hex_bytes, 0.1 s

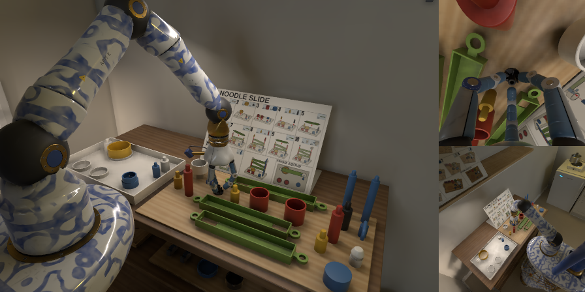R -2 517 763, 0 100 0, 50 0 86, 25, tips 0 -21 147, 18 11 146, -18 10 146. Base. Camera 554, 0 44 90, 100 0 0

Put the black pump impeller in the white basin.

800800800800800800D3E8008148007EC7F57FC80F7F97FF800800800
